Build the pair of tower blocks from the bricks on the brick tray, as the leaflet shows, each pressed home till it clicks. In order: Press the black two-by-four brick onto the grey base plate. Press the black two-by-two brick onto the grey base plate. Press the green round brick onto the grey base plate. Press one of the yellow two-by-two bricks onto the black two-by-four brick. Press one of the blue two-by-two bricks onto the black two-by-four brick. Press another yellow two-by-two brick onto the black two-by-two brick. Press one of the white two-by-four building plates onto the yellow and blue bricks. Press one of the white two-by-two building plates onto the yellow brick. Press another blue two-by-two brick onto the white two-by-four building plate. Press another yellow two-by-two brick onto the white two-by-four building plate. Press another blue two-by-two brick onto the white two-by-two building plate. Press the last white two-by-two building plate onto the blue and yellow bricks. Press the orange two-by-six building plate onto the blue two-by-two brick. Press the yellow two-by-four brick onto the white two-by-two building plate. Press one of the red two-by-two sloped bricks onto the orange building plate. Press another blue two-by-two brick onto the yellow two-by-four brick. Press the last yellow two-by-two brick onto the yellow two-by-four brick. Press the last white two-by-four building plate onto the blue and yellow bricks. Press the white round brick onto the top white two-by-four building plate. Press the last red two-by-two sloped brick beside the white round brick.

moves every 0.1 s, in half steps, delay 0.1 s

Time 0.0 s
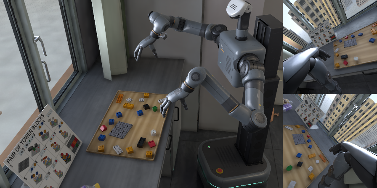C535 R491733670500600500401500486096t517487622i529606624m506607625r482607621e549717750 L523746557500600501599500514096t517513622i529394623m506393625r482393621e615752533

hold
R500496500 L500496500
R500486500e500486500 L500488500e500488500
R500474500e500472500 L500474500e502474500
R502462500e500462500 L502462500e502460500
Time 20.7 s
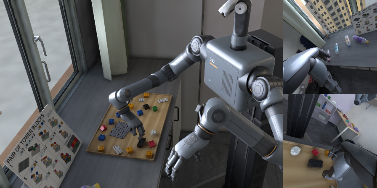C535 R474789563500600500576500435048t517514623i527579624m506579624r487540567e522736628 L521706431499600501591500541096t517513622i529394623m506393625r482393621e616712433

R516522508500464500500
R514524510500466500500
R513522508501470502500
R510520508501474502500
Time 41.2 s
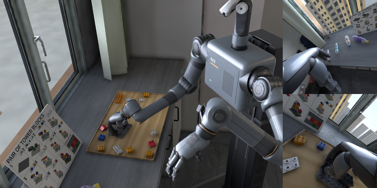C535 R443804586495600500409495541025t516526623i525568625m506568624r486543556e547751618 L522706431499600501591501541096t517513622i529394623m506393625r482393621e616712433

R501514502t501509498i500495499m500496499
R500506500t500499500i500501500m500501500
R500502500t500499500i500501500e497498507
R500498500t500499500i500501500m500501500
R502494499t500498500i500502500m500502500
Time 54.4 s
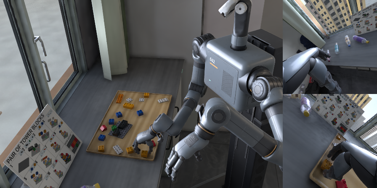C535 R482804544500600500402500518038t517519623i526574625m506574625r487540567e560754612 L521706431499600501591500541096t517513622i529394623m506393625r482393621e616712433

R501510502t500503500i500495500m500495500
Rt500503500i500495500m500495500
Rt500504500i500495500m500495500
Rt500501500i500495500m500495500
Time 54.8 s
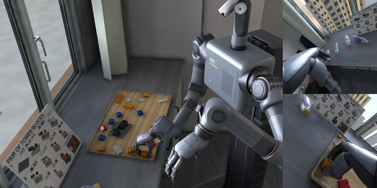C535 R482806544500600500402500518030t517522623i525568625m506568625r487540567e560754612 L521706431499600501591500541096t517513622i529394623m506393625r482393621e616712433

R498498501t500505499i500497499m500497499
R496484508500502500500t502519495i499492497m500492496r500500498
R489468522500504500500t503532490i499487496m500487494r500500497
R477466551500506500500t504534488i499485495m500485493r500500497
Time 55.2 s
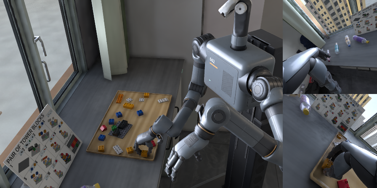C535 R482804545500600500402500519026t517523623i525566624m506566624r487540565e561754613 L521706431499600501591500541096t517513622i529394623m506393625r482393621e616712433

R466472577500510500500t504534488i499483495m500484494r500500497
R460478592500512500500m500484493r500500497e501490543
R458482596500512500500r500500497e497488544
R455484595500512500500r500500497e498488538
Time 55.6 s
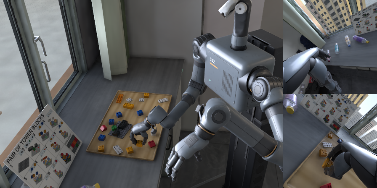C535 R474798562500600500403500526025t517524623i525566625m506566624r487540561e561752622 L521706431499600501591500541096t517513622i529394623m506393625r482393621e616712433

R458486596500514500500e498488536
R456486597501514502500r500501497
R456488597501512502500
R456492594500512500500
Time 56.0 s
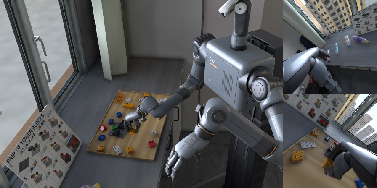C535 R465795583500600500406500535025t517524623i525566625m506566624r487541558e560749629 L521706431499600501591500541096t517513622i529394623m506393625r482393621e616712433

R459494590500512500500r500501499
R464496581503512500500e487488524
R470502565501510502500
R478510545500506500500
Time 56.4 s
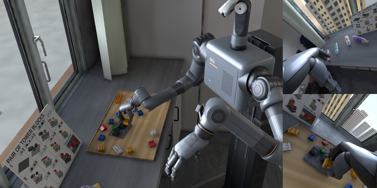C535 R457794601500600500410500543025t517524623i525566625m506566624r487542557e558747634 L521706431499600501591500541096t517513622i529394623m506393625r482393621e616712433

R486518529
R492512513
hold
hold
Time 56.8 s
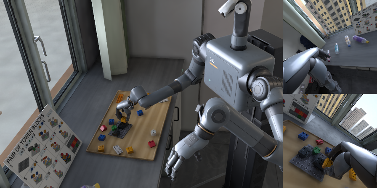C535 R454797607500600500411500545025t517524623i525566625m506566624r487542557e557747634 L521706431499600501591500541096t517513622i529394623m506393625r482393621e616712433

hold
R498504501500498503500
R497506502498496504500
R495508503500496503500
R496508505
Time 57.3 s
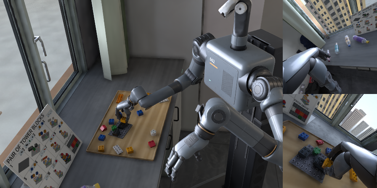C535 R453798607499600499410499543025t517524623i525566625m506566624r487542557e558746635 L521706431499600501591500541096t517513622i529394623m506393625r482393621e616712433

R496508505
R496506505
R498504504
hold
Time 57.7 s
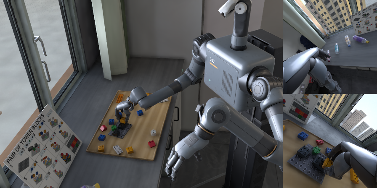C535 R452799608498600500410499543025t517524623i525566625m506566624r487542557e558746635 L521706431499600501591500541096t517513622i529394623m506393625r482393621e616712433

hold
R502510499
R502516499
R503522500
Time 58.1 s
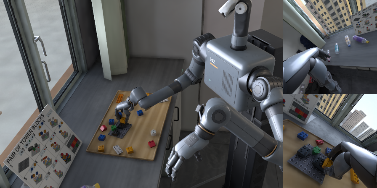C535 R452800608498600500410498543025t517524623i525566625m506566624r487542557e558747634 L521706431499600501591500541096t517513622i529394623m506393625r482393621e616712433

R503526500
hold
hold
R503522500
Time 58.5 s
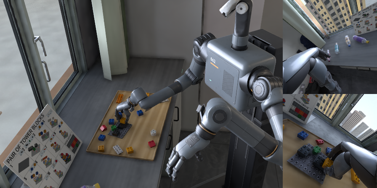C535 R452800608497600500410498542025t517524623i525566625m506566624r487542557e558747634 L521706430499600501591501541096t517513622i529394623m506393625r482393621e616712433

hold
Rt503526492i499487496m500488495r500501500
R503514500t501509498i500495499m500496499
R503506500t500499500i500501500m500500501r500499500
R502502499i500501500m500501500r500499500
R500498500t500498500i500501500m500501500
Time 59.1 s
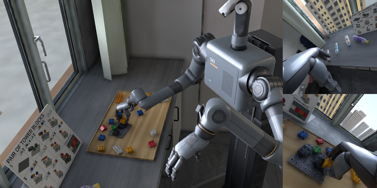C535 R453801608498600500410499543029t517522623i525568625m506568625r487542557e558747634 L521706431499600501591500541096t517513622i529394623m506393625r482393621e616712433

Rt500498500i500502500m500502499
R500492500t500495500i501506500m500505500r500500502
R500476500t500491500i501510500m500510500r500499505
R498460504500504500500t500494500r500499505
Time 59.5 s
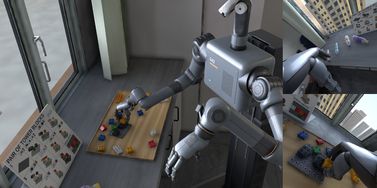C535 R453798608498600500410499543040t516517623i526574625m506573624r487541559e558747634 L521706431499600501591500541096t517513622i529394623m506393625r482393621e616712433

R493458517500516500500r500499506e490498502
R489466532499526498500m500502500r500499505
R486480539499532498500r500500504
R484492540500536497500
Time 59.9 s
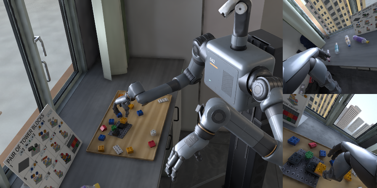C535 R450791614499600499418499557048t516514623i526579625m506579624r487540566e555747634 L521706431499600501591500541096t517513622i529394623m506393625r482393621e616712433

R483500542502536499500
R483504542500536500500
R484510540500534500500
R484512540502534499500
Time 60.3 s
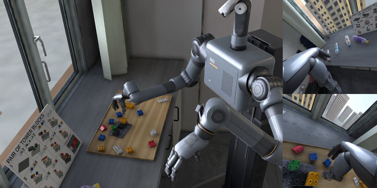C535 R447792623499600500436500577048t516514623i526579625m506579624r487541566e550748629 L521706431499600501591500541096t517513622i529394623m506393625r482393621e616712433

R485516538502532499500
R486520532500528500500
R490528524500520500500
R494530516500514500500
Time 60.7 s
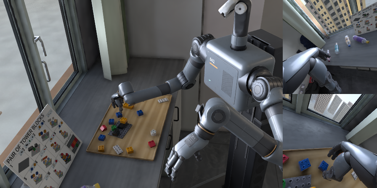C535 R444796629500600500453500588048t516514623i526579625m506579624r487541566e545748625 L521706431499600501591500541096t517513622i529394623m506393625r482393621e616712433

R497520510
R500506503500502500500
hold
hold
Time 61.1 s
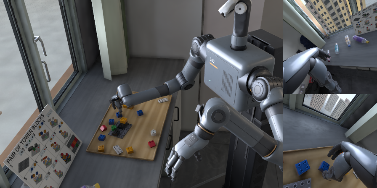C535 R444799631500600500456500590048t516514623i526579625m506579624r487541566e544748624 L521706431499600501591500541096t517513622i529394623m506393625r482393621e616712433

R502514499t500503501i500497500m500498501
R503526500500502500500t500506501i500495500m500495501e498498501
R503530500t500505500i500495500m500495500
R500526500t500505500i499494500m500494500
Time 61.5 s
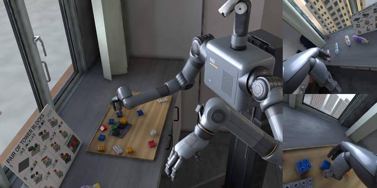C535 R444803631500600500457500590039t516518624i526575625m506575625r487541566e544748624 L521706431499600501591500541096t517513622i529394623m506393625r482393621e616712433

R499520498t500505500i499494500m500494500
R500512500i499494500m500494500
Rt500505500i499494500m500494500
Rt500500499i499494500m500494500
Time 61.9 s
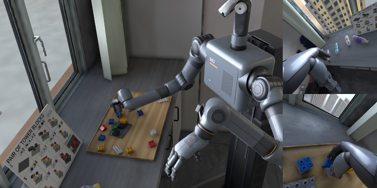C535 R444806631500600500457500590029t516522624i525568625m506568625r487541566e544748624 L521706431499600501591500541096t517513622i529394623m506393625r482393621e616712433

Rt501508498i500496499m500496498
R500498500t502522494i499491497m500492496r500500498
R500476497t504535489i499486495m500487494r500500497
R501450492500496500500t504535487i499484494m500485493
